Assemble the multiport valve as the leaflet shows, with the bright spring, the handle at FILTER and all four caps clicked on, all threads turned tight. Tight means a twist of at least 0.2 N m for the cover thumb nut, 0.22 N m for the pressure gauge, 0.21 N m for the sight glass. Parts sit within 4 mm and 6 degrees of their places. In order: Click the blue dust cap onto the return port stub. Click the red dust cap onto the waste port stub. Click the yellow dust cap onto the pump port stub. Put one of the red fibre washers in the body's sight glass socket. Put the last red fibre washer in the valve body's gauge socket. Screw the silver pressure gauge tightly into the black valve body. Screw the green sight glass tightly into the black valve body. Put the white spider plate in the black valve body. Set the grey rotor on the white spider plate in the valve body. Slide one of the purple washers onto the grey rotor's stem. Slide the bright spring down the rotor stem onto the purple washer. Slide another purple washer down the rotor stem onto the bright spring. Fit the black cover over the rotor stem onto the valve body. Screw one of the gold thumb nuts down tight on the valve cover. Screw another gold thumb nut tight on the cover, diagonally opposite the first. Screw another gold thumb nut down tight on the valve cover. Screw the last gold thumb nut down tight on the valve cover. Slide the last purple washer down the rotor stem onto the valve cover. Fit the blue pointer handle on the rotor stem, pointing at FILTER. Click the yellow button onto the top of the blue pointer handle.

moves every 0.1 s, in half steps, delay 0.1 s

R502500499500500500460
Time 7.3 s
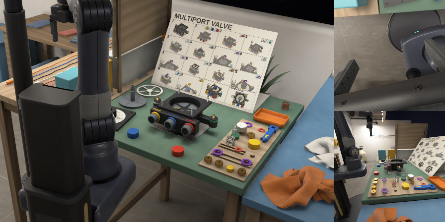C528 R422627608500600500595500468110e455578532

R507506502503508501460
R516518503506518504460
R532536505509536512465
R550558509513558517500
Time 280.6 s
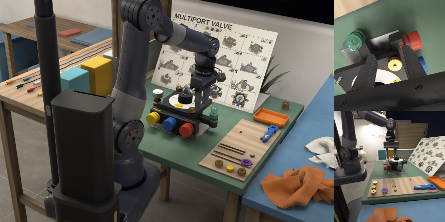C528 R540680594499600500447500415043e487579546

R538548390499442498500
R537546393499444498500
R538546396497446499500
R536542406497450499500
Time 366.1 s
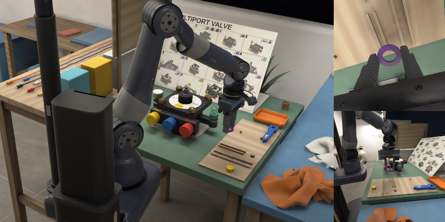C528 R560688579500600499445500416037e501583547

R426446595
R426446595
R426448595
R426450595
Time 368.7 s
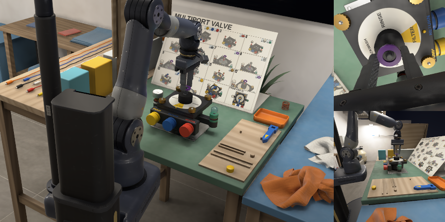C528 R526675625500600500445500416037e488582559

R500526500
R499522498
R499514498
R502508499
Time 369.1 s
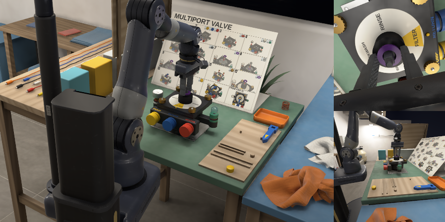C528 R526680625500600500445500416037e489583561

hold
hold
R499500498500500500510
hold
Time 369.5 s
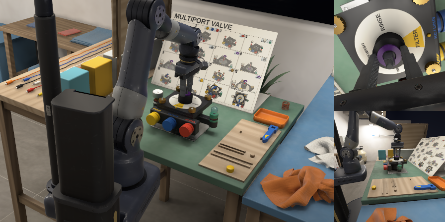C528 R526680625500600500445500416038e489583561

hold
hold
R502494499
R502480499
R500464500
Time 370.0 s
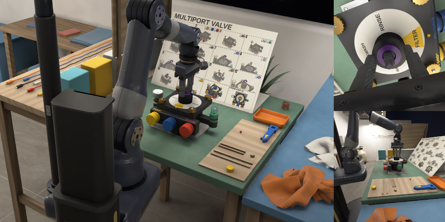C528 R526680625500600500445500416047e489583561

R500454500
R499456498
R501468497
R502482499
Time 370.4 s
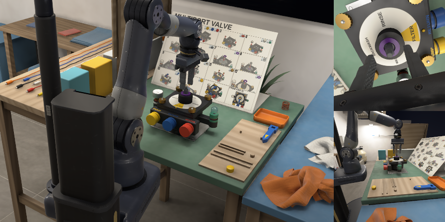C528 R526671625500600500445500416047e487582558

R500494500
hold
hold
hold
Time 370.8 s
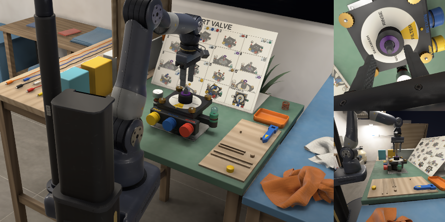C528 R526669625500600500445500416047e487582557

R513492501500488500500
R532486505500474500500
R566498501500456500500
R596516494500444500500
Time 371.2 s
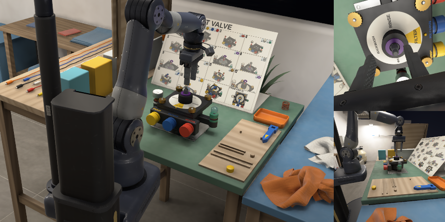C528 R531667626500600500457500410047e488582558

R615532489500438500500
R619538486502440499500
R620542484502442499500
R619544482499442498500
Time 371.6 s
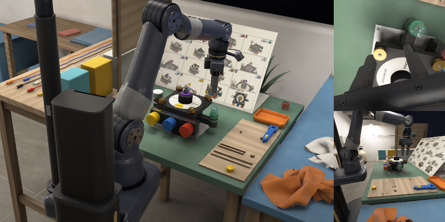C528 R555674623499600500501500400047e501588564

R618544484499442498500
R620544484502442499500
R617544482502442499500
R617544482499442498500
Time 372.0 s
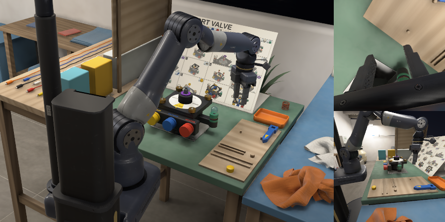C528 R581684620499600500544501410047e518598570

R613542484499444498500
R608540486501448497500
R589532488501456497500
R569526490501464497500
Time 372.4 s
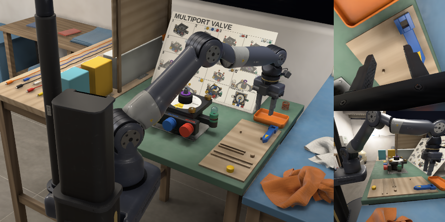C528 R605693617499600500575500434047e535615572

R546516492501476497500
R526508495500486500500
R512502498
hold
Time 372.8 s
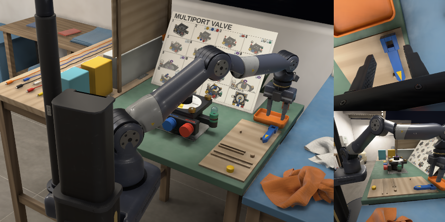C528 R614696615499600500585501448047e543626573

hold
hold
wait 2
R496498500
hold
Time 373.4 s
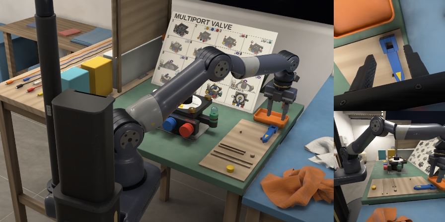C528 R615696615499600500585500447047e543627573

hold
hold
R500510500499500498496
R499526498
R497540499500498500500
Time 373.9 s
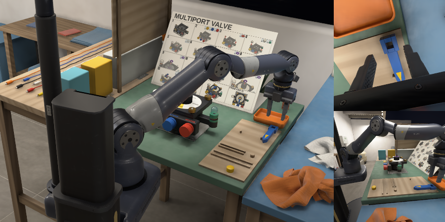C528 R614697615500600500585500447044e543627573

R497546497
R497544497
R499536498
R497526499
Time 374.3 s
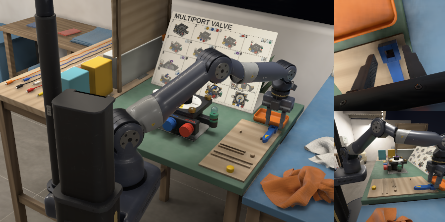C528 R614707615500600499586500448043e544629574

R497516499
R497506499502500499500
hold
R499496498
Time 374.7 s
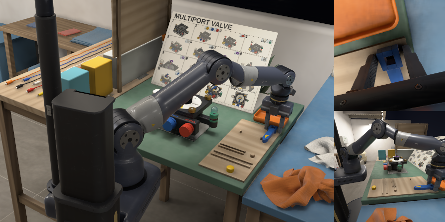C528 R614711615500600500585500448043e544630574

R499498498500500500494
hold
R497498499
R498496501500500500494
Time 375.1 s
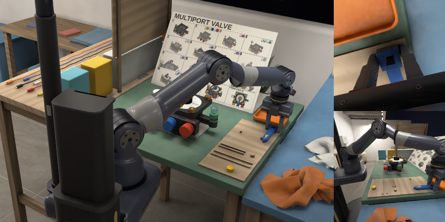C528 R614711615500600500585500448037e545630574

hold
R499498498500500500494
hold
R497498499500500500494
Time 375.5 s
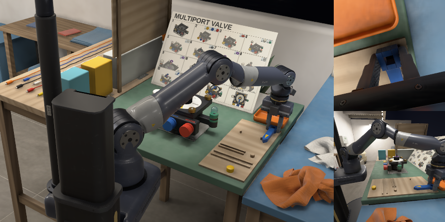C528 R614711615500600500586500448031e545630574

hold
hold
hold
R499482498
R497464499
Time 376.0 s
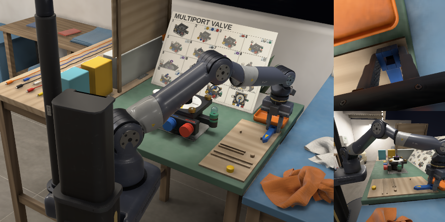C528 R614711615499600500586500448031e545630574

R487436500
R471416502
R442408504
R415416508
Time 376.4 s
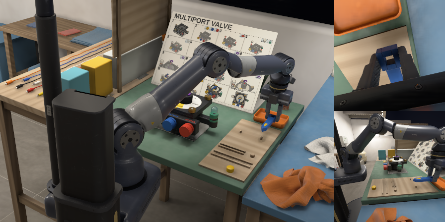C528 R610697616500600500585500448031e541623573

R397430510
R388444509
R385456511
R381460512
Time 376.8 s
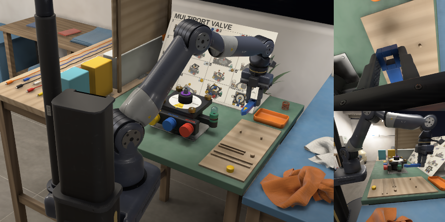C528 R588683618500600500585500448031e525604570

R381462512
R383462511
R379462513
R381464512
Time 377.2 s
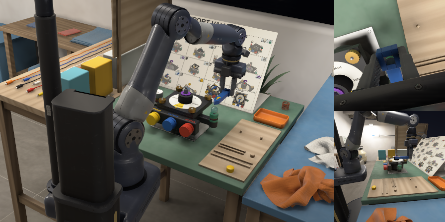C528 R562675621500600500585500448031e508591566

R383466511
R387468512
R399478510
R414488508
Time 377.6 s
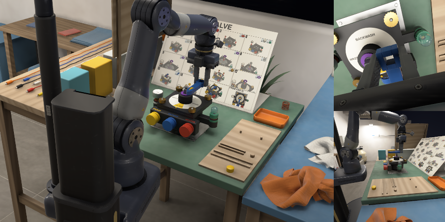C528 R537668624500600500586500448031e493584560

R441506507
R467520504
R485524501
R496520500500500500500
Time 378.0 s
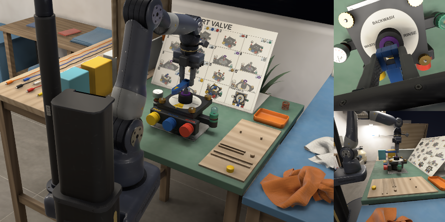C528 R526670625500600500586500448031e487582557

hold
R502502499
hold
hold
hold
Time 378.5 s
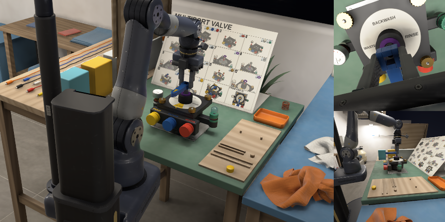C528 R526672625500600500586500448031e487582558

R499500498
R499502498
R500504500501500497500
R502504499502500495500
R502504499502500495500
R501506497
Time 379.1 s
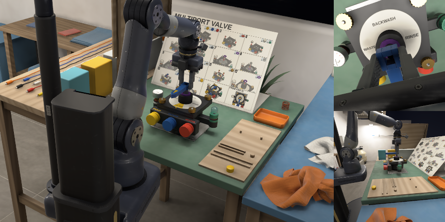C528 R526673625502600501585499448031e487582558

R501508497501498497500
R501512497
R500518500500500500500
R500520500
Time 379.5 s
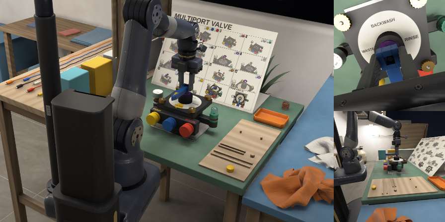C528 R526675625504600501586497449031e487582558

R499516498
R499510498
hold
hold
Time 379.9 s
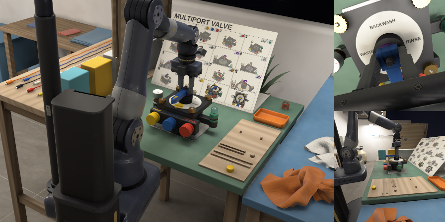C528 R526679625503600501586498449031e488583559

R500502500500500500510
hold
hold
hold
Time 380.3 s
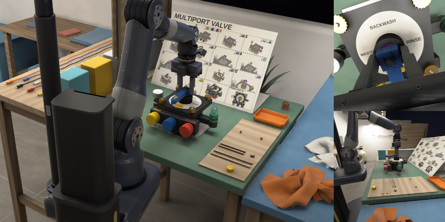C528 R526679625503600501586498449041e488583560

R499492498
R499478498501500502500
R499464498499500503500
R499452498497500503500
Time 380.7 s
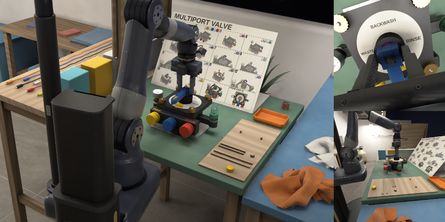C528 R526677625503600501586498449041e487582559

R499454498498500505500
R499468498
R499484498
hold
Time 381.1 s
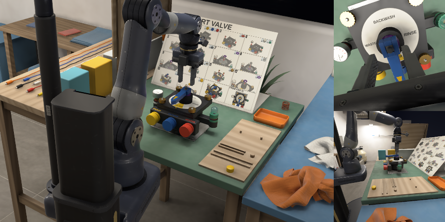C528 R526668625500600500586500449041e486582557

R499498498
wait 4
R502500499
hold
R502500499
hold
hold
R508494488
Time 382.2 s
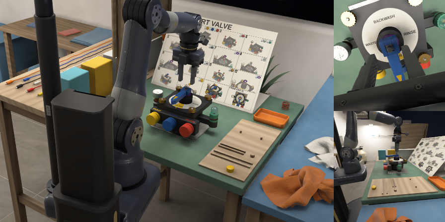C528 R526668625500600500586500449041e486582557

R520490473
R534502443
R545522415500502500500
R550536398
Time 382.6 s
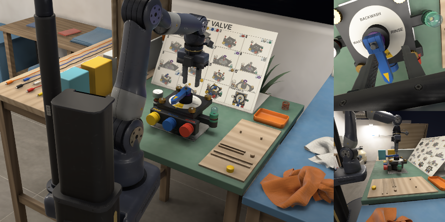C528 R531668617500600500586500448041e486581553

R550542394500502500500
R552546391
R550546392
R550546392499502498500
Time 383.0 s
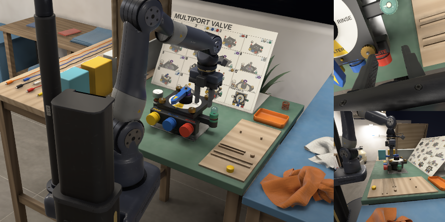C528 R542678594499600501585501447041e486579546

R548546393
R550546392
R550546392497502499500
R549546395
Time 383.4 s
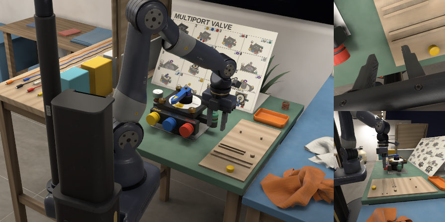C528 R552688570500600501584501446041e490580542

R545544402
R538536418
R530528436
R521518458
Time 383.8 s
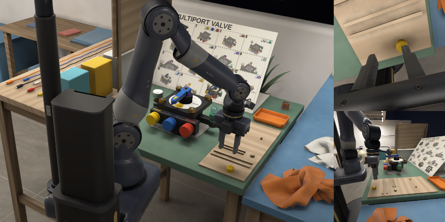C528 R560696551500600501584501446041e499581539

R512512474
R506504487
R500502496500502500500
R500500500
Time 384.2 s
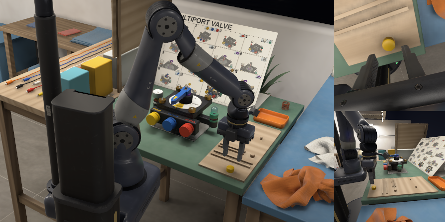C528 R563699546500600500584500446041e502583537

hold
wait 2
R499500503
hold
hold
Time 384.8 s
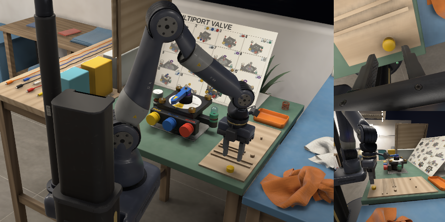C528 R562699546500600500584500445041e503583537

hold
R500510500500500500496
R498522501
R498536501
R500544500
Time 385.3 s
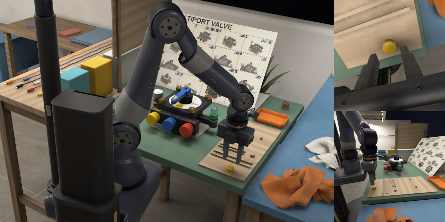C528 R562702546500600500584500445037e504583538

R500540500
R500530500
R497522499
R497516499
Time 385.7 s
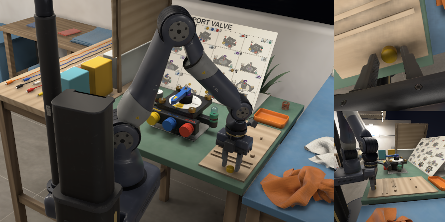C528 R562710546500600500584500445037e511586538

hold
hold
R500498500500500500492
hold
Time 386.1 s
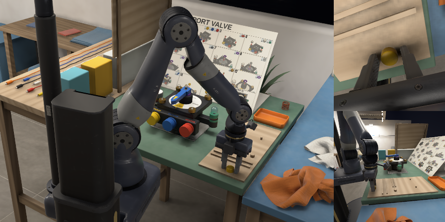C528 R562711546500600500584500445037e512587539

R500500500
R498500501500500500492
hold
R500500500500500500492
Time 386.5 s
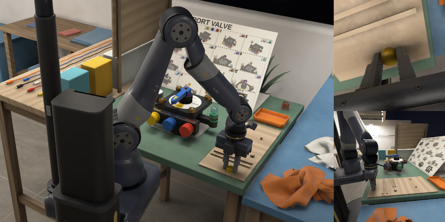C528 R562712546500600500584500445025e512587539

hold
hold
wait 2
R498484501
R497468503
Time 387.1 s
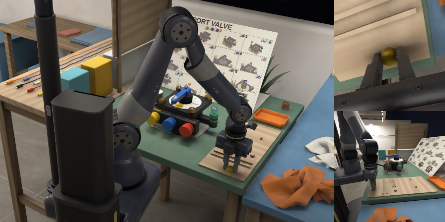C528 R562711546500600500584500445024e512587539

R489450523
R477440549
R465436573
R458440588
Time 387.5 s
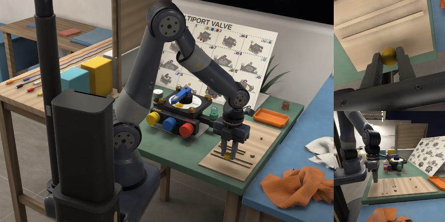C528 R559700553500600500584500445024e503583539

R454444596
R453446598
R453448598
R451448599
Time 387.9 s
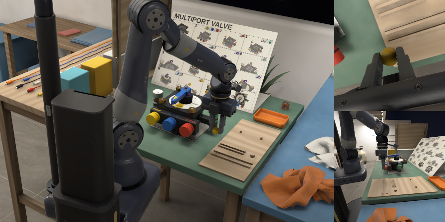C528 R549688574500600500584500445024e491580542

R453450598
R453450598
R454448600
R454448600
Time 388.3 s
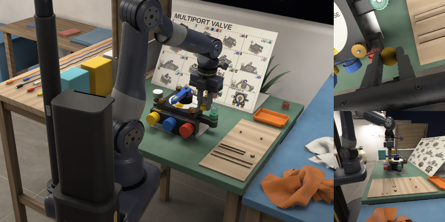C528 R540677595500600500584499445024e486579545

R453452598
R454458594
R458468584
R466482570
